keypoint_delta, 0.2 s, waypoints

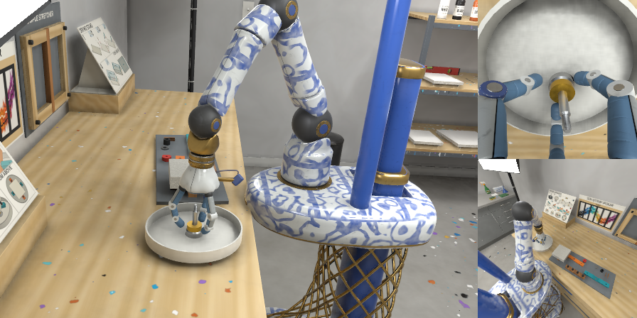R -59 572 982, -3 100 -5, -36 -6 -93, 51, tips 0 -31 145, 31 16 146, -31 16 146. Base. Camera 1475, 3 38 93, 100 -8 0

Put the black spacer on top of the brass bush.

R500500500501501504498500496t500496501i500501500m500501500 B500500500
